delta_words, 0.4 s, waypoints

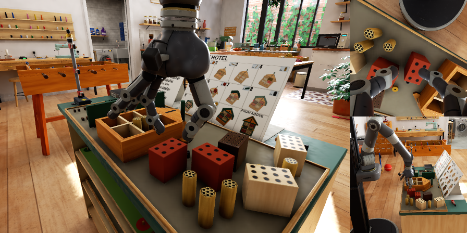R -3 155 339, -5 100 3, -91 -6 41, 39, tips 0 -32 176, 30 125 157, 0 30 178, -30 125 157. Camera 309, 0 36 93, 100 0 0

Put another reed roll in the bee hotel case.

R right 29 down 23 near 51 tipnear 1 ccw 6 tipright 1 close 1t500500500i500500499m500500500r500499501
